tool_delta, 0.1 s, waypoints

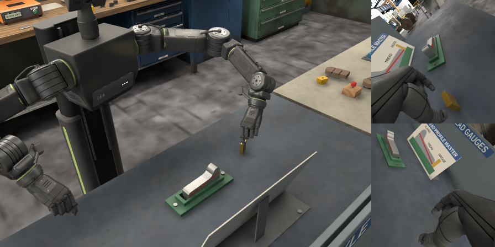R -344 655 568, 0 100 1, 94 0 -35, 27, tips 13 12 105, 12 67 106, 5 37 62, -8 34 55, -18 33 50. L 182 737 945, 0 100 -1, 49 1 87, 27, tips 13 -12 105, 12 -66 105, 5 -36 62, -8 -33 55, -18 -32 50. Base. Camera 806, -3 57 82, 100 5 0

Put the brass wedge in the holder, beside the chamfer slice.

R500500499500500501501t499500500i500500500m500500499r500499499l500500500 L504498510500500499501t499500500i500500500m500500500r500500499l500500500
